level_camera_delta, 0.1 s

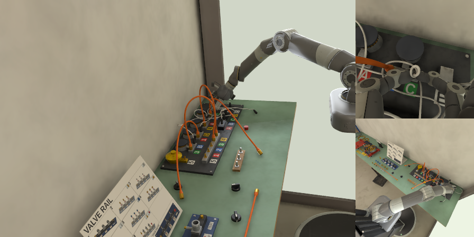R 97 971 1971, -62 78 8, 14 1 99, 4, tips 0 -16 158, 30 126 156, 0 11 162, -30 124 158. Base. Camera 1019, -6 46 89, 99 12 0

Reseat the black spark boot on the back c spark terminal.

R499501499500500500528t500485502i500499501m500518496r500503497 B500500500
